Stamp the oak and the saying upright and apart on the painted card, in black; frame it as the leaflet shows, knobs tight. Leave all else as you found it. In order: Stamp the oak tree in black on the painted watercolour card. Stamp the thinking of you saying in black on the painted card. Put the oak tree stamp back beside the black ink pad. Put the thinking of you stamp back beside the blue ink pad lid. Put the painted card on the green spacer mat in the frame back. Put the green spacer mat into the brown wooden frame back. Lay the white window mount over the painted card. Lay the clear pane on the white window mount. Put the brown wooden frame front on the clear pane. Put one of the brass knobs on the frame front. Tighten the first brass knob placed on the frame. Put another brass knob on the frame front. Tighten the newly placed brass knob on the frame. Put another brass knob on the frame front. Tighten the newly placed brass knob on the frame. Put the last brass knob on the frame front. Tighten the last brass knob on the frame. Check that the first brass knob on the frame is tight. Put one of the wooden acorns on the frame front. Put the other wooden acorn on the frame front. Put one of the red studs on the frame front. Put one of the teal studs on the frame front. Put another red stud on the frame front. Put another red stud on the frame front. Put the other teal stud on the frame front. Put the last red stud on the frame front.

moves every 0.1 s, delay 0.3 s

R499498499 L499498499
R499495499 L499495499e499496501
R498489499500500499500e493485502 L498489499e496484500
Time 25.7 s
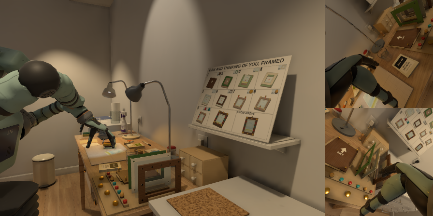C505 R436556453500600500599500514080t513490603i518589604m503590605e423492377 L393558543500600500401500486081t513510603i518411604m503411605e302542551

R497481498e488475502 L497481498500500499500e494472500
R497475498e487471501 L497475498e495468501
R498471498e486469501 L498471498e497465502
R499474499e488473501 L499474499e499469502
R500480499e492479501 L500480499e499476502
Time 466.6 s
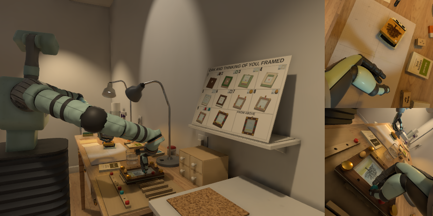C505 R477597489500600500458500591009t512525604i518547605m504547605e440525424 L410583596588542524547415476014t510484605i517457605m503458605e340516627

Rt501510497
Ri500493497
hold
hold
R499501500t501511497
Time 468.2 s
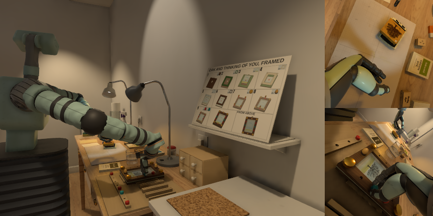C505 R477600489500600500458500591009t512525604i518546605m503547605e440527425 L410583596588542524547415476014t510484605i517457605m503458605e340516627

R499497499t500498500i500503500m500503500e502496501
R499496500t500495500i500508500m500508500
R499494500t501490500i500514500m500514500
R499491500t501487500i500517500m500516500
R497489498t501491500m500512500
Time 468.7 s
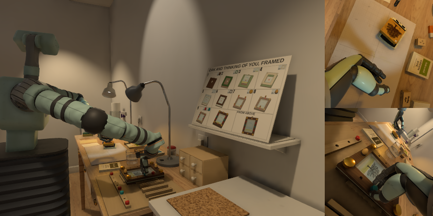C505 R478599489500600500458500591016t512522604i518550605m503551605e440526425 L410583596588542524547415476014t510484605i517457605m503458605e340516627

R489487490500497500500t500496500i499507500m500507500
R481486480500493500500
R472491470500489500500t500501500
R466496463500487501500
R464499461500486501500
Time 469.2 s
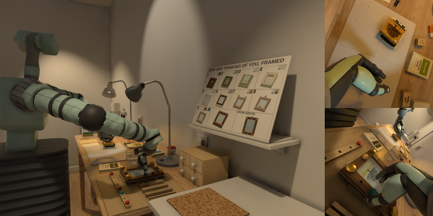C505 R473594484501600500454501589044t512510604i518567605m503567605e439521418 L410583596588542524547415476014t510484605i517457605m503458605e340516627

R464500462500485501500e485488473
R470502468500487501500
R478503477500491501500
R487502487500495501500
hold
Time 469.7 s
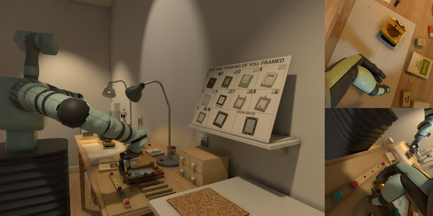C505 R455594465501600500433501574043t512511604i518567605m503567605e431515402 L410583596588541524547415476014t510484605i517457605m503458605e340516627

hold
hold
R499499500
hold
R499500500t500503500i500498500m500497500
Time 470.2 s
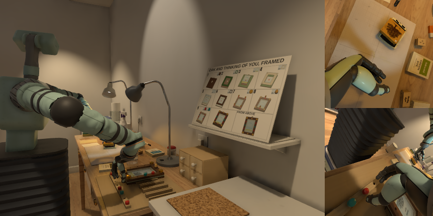C505 R452595462500600500430500571043t512511604i518567605m503567605e429515400 L410583596588542524547415476014t510484605i517457605m503458605e340516627

R499506500t500505500i500495500m500495500
R498512500t500505500
R498514500t500505500i500495500m500495500
R499514500t500504500i500495500m500495500
R499510499t500504500
R499507500t500504500i500496500m500495500
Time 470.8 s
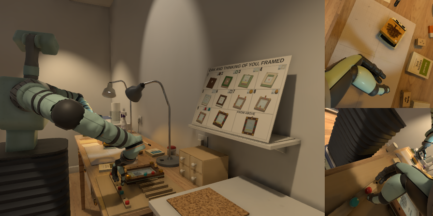C505 R452600462500600500430500571033t513516604i517562605m503562605e429518401 L410583596588542524547415476014t510484605i517457605m503458605e340516627

R499503500t500504500i500496500m500495500
Rt500504500i500496500
Rt500505500i500496500m500495500
Rt500505500i500496500m500495500
Rt500505500i500496500m500495500
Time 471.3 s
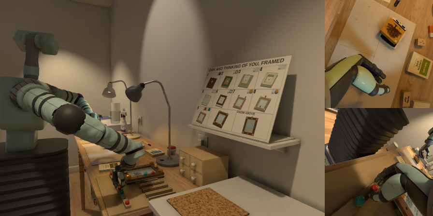C505 R452604461500600500430500571021t513521605i517556605m503555605e429521402 L410583596588542524547415476014t510484605i517457605m503458605e340516627

Rt500505500i500496500m500495500
Rt500503500i500495500m500495500
Rt500500499i500495500m500495500
R499498500t500503499i500499500m500499500
R499493500t500508498i500498499m500500499
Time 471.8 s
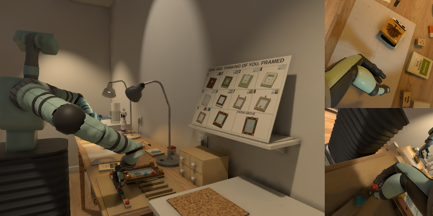C505 R452604461500600500430500571011t513526605i517551605m503548605e429521402 L410583596588542524547415476014t510484605i517457605m503458605e340516627

R499486500t501513497i500496498m500499499
R501477502t501514496i500494497m501497498
R504471507t501512497m501496498
R513478520i499492498m501495498
R522489533e519505529
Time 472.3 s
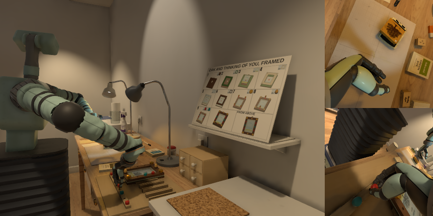C505 R452598462500600500430500571008t513528604i518550605m503548606e429518400 L410583596588542524547415476014t510484605i517457605m503458605e340516627

R526495538
R526498538
R520504530
R512507520
R505505509
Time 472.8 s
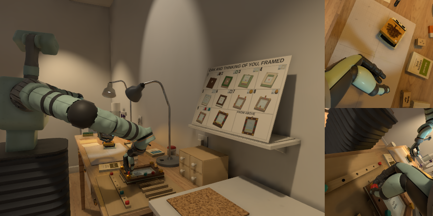C505 R464592479499600500430499571008t513528605i517550606m504548605e438520415 L410583596588542524547415476014t510484605i517457605m503458605e340516627

R501501502
hold
hold
R501502499500500499500
R502505499
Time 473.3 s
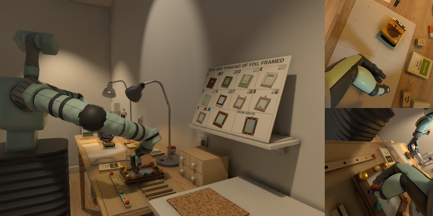C505 R468595484500600500430500571008t513528605i517550606m504548605e440523422 L410583596588542524547415476014t510484605i517457605m503458605e340516627

R501505500
R499503500
R499502500
R499502500
hold
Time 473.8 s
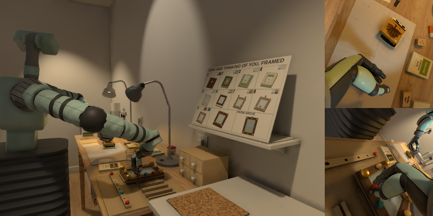C505 R469597484500600500430500571008t513528605i517550606m504548605e440525423 L410583596588542524547415476014t510484605i517457605m503458605e340516627

hold
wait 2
R499499499
R499501499
R499503500
R499503500
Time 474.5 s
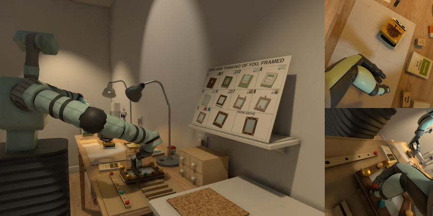C505 R469598484500600500430500571008t513528605i517550606m504548605e440525423 L410583596588542524547415476014t510484605i517457605m503458605e340516627

R499501500
R499500500
hold
hold
Rt501506499i500496499m500498499
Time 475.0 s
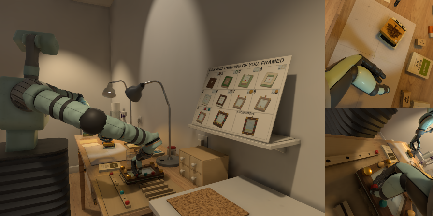C505 R469600484500600500430500571008t513528605i517549606m504548605e439526424 L410583596588542524547415476014t510484605i517457605m503458605e340516627

R499499500t500501500i500500501m500499500
R499498499t500499500i500501500m500501500
Rt500499500i500502500m500502500
R499498500t500498499i500502499m500503499
R499497500t500497500i500503500m500503500
R499496500t500493499i500508499m500510500
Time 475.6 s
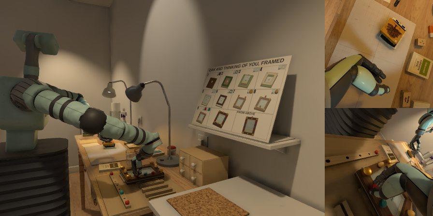C505 R469600484500600500430500571011t513526605i518551606m504549606e439526424 L410583596588542524547415476014t510484605i517457605m503458605e340516627

R499495500t500488499i500513499m500514500
R499492499t500488500i500514500m500514500
R497488500m500510500
R487484505500502500500m500505500
R474483511500504500500i500501500e500486488
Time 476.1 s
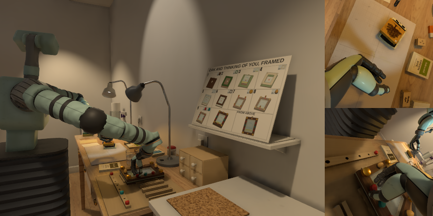C505 R469598484500600500430500571030t513517604i518561605m504561605e440525423 L410583596588542524547415476014t510484605i517457605m503458605e340516627

R462489516500505500500
R452496520500506500500
R448499522500507500500
R450499522500507501500
R459503518501506501500
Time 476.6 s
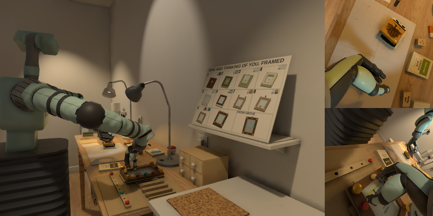C505 R456592490501600499435501576044t513511605i518567606m504568605e438520416 L410583596588542524547415476014t510484605i517457605m503458605e340516627

R470507513501505501500
R483505507
hold
hold
hold
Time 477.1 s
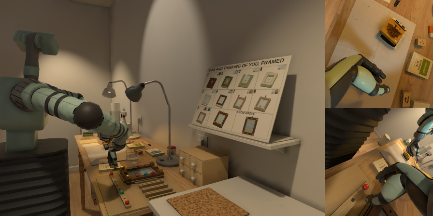C505 R435595499501600499444501583044t513511605i518567606m504568605e438521417 L410583596588542524547415476014t510484605i517457605m503458605e340516627

R499506499t500506500i500495500m500495500
R498513499
R499514499i500495500m500495500
R500513499t500505500i500494500m500495500
R499511500t500505500i500494500m500495500
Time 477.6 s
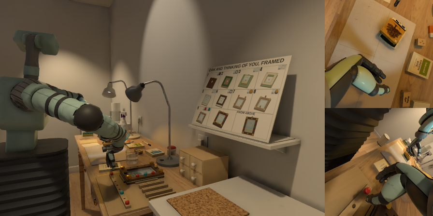C505 R434598499500600500444500583037t513514605i518564606m504564605e438524417 L410583596588542524547415476014t510484605i517457605m503458605e340516627

R499507500t500505500i500494500m500495500
Rt500506500i500494500m500495500
Rt500506500i500494500m500495500
Rt500506500i500493500m500495500
Rt500506500i500493500m500495500
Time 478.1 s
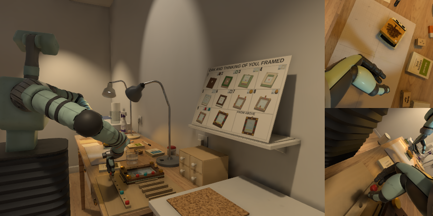C505 R434604499500600500444500583023t513521605i518556606m504557605e437527418 L410583596588542524547415476014t510484605i517457605m503458605e340516627

Ri500493500m500495500
R499499500t500501499i500496499m500495500
Ri500498499m500495500
Ri500499499m500495500
R499498499m500494499
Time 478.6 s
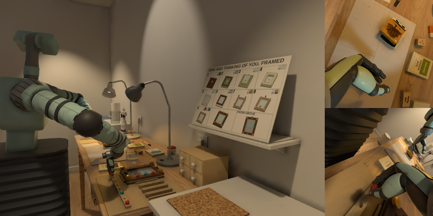C505 R434604499500600500444500583011t513525606i518549606m504550605e437527418 L410583596588542524547415476014t510484605i517457605m503458605e340516627

R499493499t500505499i500496499m500499499
R500486500t500510498i499494498m500499499
R504475502t500511497i499493498e505484500
R510469506m500498499e507481503
R525478514e508491514
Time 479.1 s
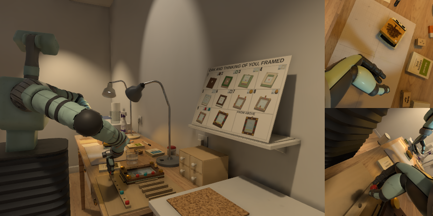C505 R434601499500600500444500583009t513525605i518548606m504547606e437525417 L410583596588542524547415476014t510484605i517457605m503458605e340516627

R541490521t501508498m500497498e509503526
R547497525t501509498e509508534
R547498526t501510497i500492497e508508538
R547498525t501511497e506508543
R545499524t501512497m500496499e503508547
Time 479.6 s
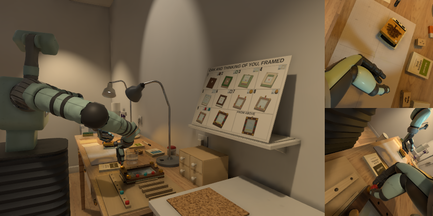C505 R451592508500600500443500582009t513526605i517548606m503547605e442522427 L410583596588542524547415476014t510484605i517457605m503458605e340516627

R536504519i499492497e500508544
R525508513e497508537
R513505507m501496498
hold
Rt501510497i499493497m501497498
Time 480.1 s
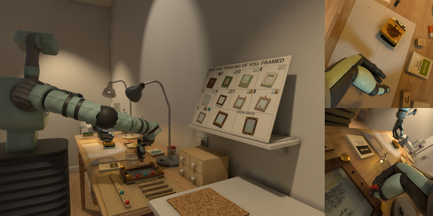C505 R473594520499600500443500582008t513526605i518547606m503547606e443527451 L410583596588542524547415476014t510484605i517457605m503458605e340516627

hold
hold
hold
R499503500501500500500
R499507500
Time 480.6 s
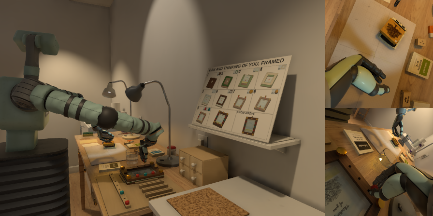C505 R474594520500600500444500583008t513526605i517547605m504547605e443527452 L410583596588542524547415476014t510484605i517457605m503458605e340516627

R499506500
R498503500
R499502499
R499502499
hold
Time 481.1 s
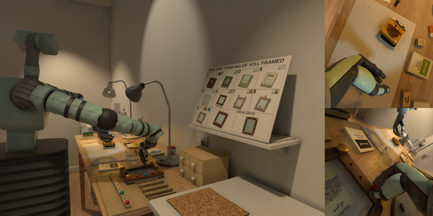C505 R473598521500600500444500583008t513526605i517547605m504547605e442529453 L410583596588542524547415476014t510484605i517457605m503458605e340516627

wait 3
R499498499
hold
hold
R499500499
R499502499
R498502499
R498502499
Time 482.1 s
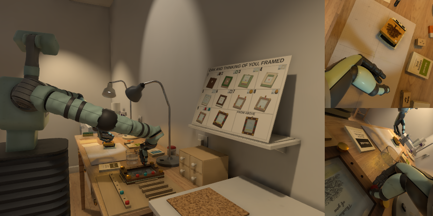C505 R474599521500600500444500583008t513526605i517547605m504547605e442530454 L410583596588542524547415476014t510484605i517457605m503458605e340516627

hold
hold
Rt501512497
Rt501513496
hold
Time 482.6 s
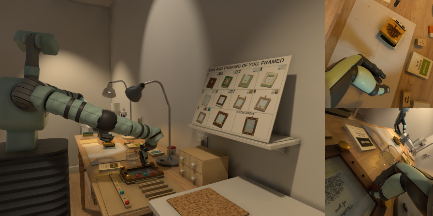C505 R473600521500600500444500583008t512526605i517547605m504547605e441530454 L410583596588542524547415476014t510484605i517457605m503458605e340516627

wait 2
R499499499t501511497
R499498499t501505499i500497499m500499499
Rt500499500i500501500m500501500
R499498499t500499500
R499497499t500498500i500502500m500502500
R499496499t500498500i500502500m500502500
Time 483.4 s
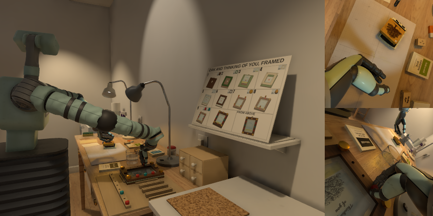C505 R474600521500600500444500583010t513525605i518548606m504548605e442530454 L410583596588542524547415476014t510484605i517457605m503458605e340516627

R499496499t500496500i500504500m500504500
R499495499t500492500i500511500m500511500
R499492499t500488500i500515500m500514500
R498488497i500514500m500514500
R495486487
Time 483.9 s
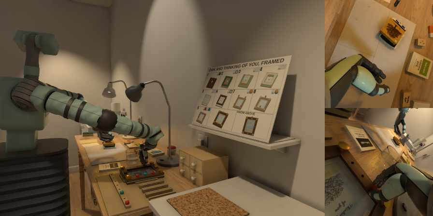C505 R474599521500600500444500583020t512521605i518553606m504553605e442530454 L410583596588542524547415476014t510484605i517457605m503458605e340516627

R492487474
R490492461
R488496452e497492454
R487499448e493491453
R487500448e490493456
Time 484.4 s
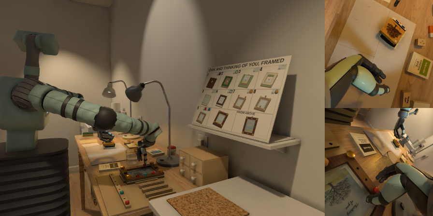C505 R471593510501600500444500583043t512511605i518567606m504567605e443526439 L410583596588542524547415476014t510484605i517457605m503458605e340516627

R487499450
R486499450
R486500449
R487500449
R487499449
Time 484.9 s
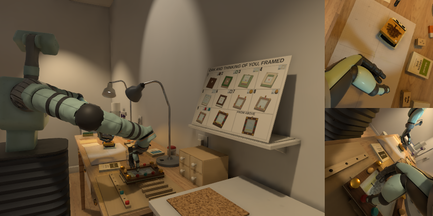C505 R464593482501600501444500583043t512511605i518567606m504567605e437521413 L410583596588542524547415476014t510484605i517457605m503458605e340516627

R487500451
R489502459
R492504470e491492488
R496502484
hold
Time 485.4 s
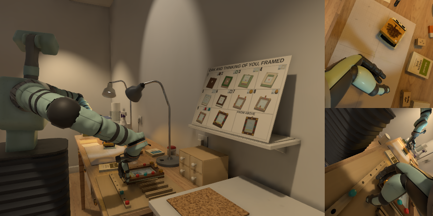C505 R457594456501600501444500583043t512511605i518567606m504567605e426515396 L410583596588542524547415476014t510484605i517457605m503458605e340516627

R499499500
hold
hold
hold
hold
hold
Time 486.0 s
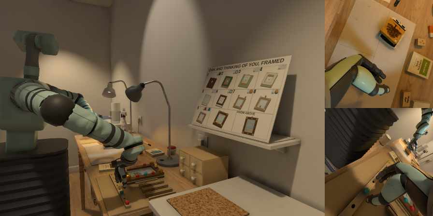C505 R456595452500600501444500583043t512511605i518567606m504567605e425513394 L410583596588542524547415476014t510484605i517457605m503458605e340516627

R499499501
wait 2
R499505500t501504500i500497500m500497500
R499511500t501506500i500495500m500495500
R499513500i500495500
R499513500t500505500i500494500m500495500
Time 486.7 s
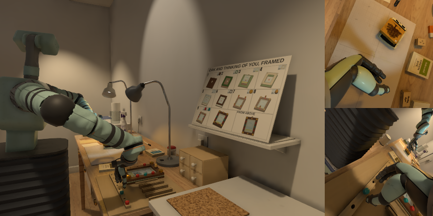C505 R456596452500600501443500582043t512511605i518567606m504567605e425514395 L410583596588542524547415476014t510484605i517457605m503458605e340516627

R499510500t500505500i500494500m500495500
R499506500t500505500i500494500m500495500
Rt500505500i500494500m500495500
R499499500t500506500i500494500m500495500
Rt500505500i500494500m500495500
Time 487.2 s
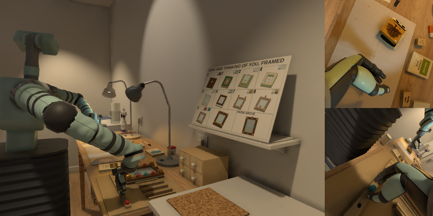C505 R457603452500600501444499583026t513519605i517558606m504559605e426519396 L410583596588542524547415476014t510484605i517457605m503458605e340516627

R499499500t500505500i500494500m500495500
Rt500506500i500494500m500495500
Rt500501500i500494500m500495500
Ri500497499m500495500
Ri500499499m500495500
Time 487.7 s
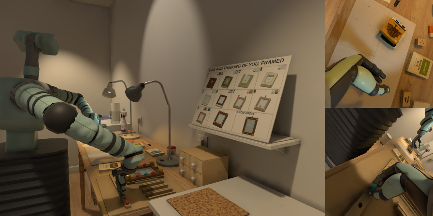C505 R457604452500600500444500583013t513525605i518550606m504551605e426519396 L410583596588542524547415476014t510484605i517457605m503458605e340516627

R499498500t500501499m500495500
R499493500m500495500
R499485500t500508498i500496499m500500499
R499474502t500513497i500493498m500499498
R499466507500499500500t500511497i500495498
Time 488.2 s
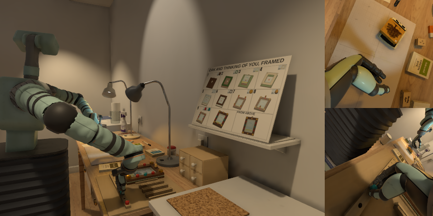C505 R457603452500600500444500583011t513523605i518549606m504545606e426518396 L410583596588542524547415476014t510484605i517457605m503458605e340516627

R501473524500497500500t501510497i499494498m500497498
R505485543500496500500t501510497i499493497m500496498
R506494552500496500500t501511497e523511532
R506498553500496500500i499492497
R505498553500497500500t501512497i499491497m500496498
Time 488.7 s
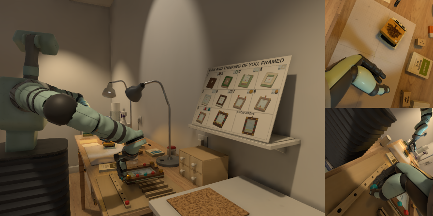C505 R458590463501600500441500580009t513526604i518548605m504547605e429514399 L410583596588542524547415476014t510484605i517457605m503458605e340516627

R505498552500497500500
R505497553500496499500
R505498553501496499500
R505498552501497499500
R505500550500497499500e509506551
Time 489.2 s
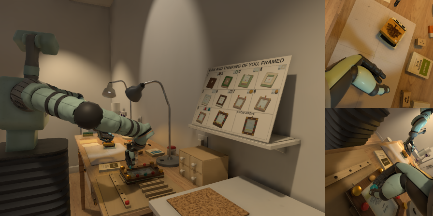C505 R462590493500600499435500576008t513526605i517548605m503546605e440521421 L410583596588542524547415476014t510484605i517457605m503458605e340516627

R504508538500497499500e504507544
R502514523501498499500
R500510510
hold
Rt501511497i500492497
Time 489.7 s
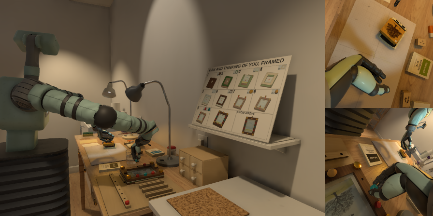C505 R464593516500600500430500572008t513526605i517548605m503546605e443526445 L410583597588542524547415477014t510484605i517457605m503458605e340516627

Rt501509498i500493498m500497499
hold
hold
hold
hold
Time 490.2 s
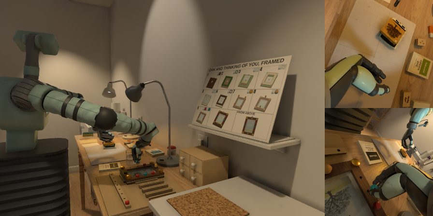C505 R464595517500600500430500572008t513526605i518548606m503546605e443527446 L410583596588542524547415476014t510484605i517457605m503458605e340516627

R500498498
hold
R499499499
hold
hold
R499502500
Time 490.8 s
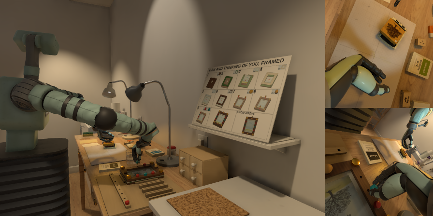C505 R465595516500600500430500572008t513526605i518548606m503546605e443527445 L410583596588542524547415476014t510484605i517457605m503458605e340516627

R498505500
R498505500
R499503500
R500502499
R499502499
